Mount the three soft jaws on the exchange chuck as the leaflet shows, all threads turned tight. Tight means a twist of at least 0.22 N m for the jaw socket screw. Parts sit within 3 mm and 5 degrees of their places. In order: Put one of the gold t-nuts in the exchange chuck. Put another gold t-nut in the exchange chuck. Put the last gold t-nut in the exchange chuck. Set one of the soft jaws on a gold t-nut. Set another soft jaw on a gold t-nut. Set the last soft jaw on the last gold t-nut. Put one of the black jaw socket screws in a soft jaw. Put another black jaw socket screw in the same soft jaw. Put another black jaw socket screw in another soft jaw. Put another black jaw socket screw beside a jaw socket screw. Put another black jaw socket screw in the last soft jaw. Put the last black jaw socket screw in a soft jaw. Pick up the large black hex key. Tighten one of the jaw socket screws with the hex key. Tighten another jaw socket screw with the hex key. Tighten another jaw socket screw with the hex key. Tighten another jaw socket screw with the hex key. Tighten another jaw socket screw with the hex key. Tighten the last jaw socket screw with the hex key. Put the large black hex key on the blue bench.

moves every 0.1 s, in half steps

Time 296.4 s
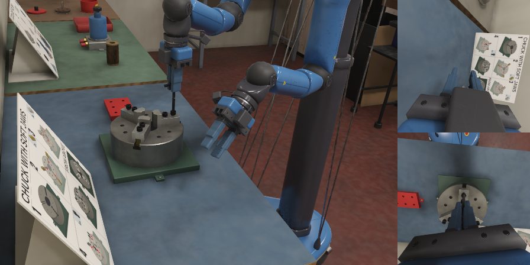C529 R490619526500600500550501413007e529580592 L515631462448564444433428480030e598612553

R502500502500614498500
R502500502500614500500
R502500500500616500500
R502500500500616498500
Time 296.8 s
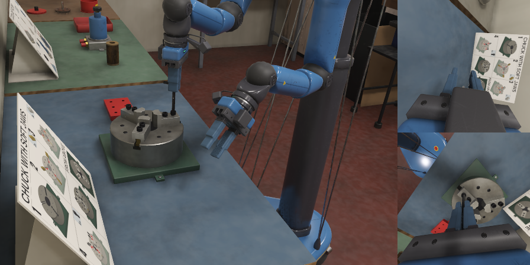C529 R490619526500600500476500403007e529581592 L515631462448564444433428480030e598612553

R502500500500614498500
R502500500500614500500
R502500500500614500500
R502500500500614500500
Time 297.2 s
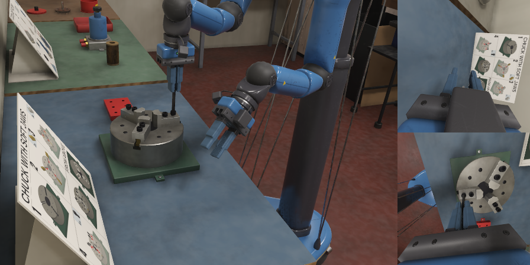C529 R490619526500600500410500457007e529580592 L515631462448564444433428480030e598612553

R502500500500616498500
R502500500498608498500
R502498500500566500500
R502494500500522500500
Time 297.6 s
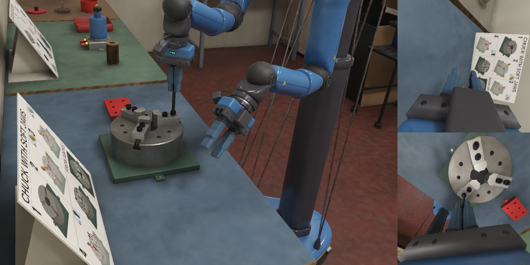C529 R490619526500600500404500528007e529581592 L515631462448564444433428480030e598612553

R500490500
R500486500500492498500
R500490500500452500500
R500496500500410500500
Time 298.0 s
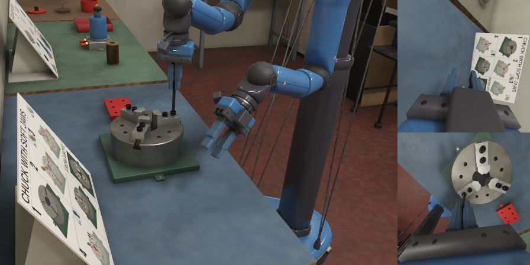C529 R490617526500600500401500513007e529580592 L515631462448564444433428480030e598612553

R500500500500392500500
R500500500498388500500
R500498502500388500500
R500498502500386500500
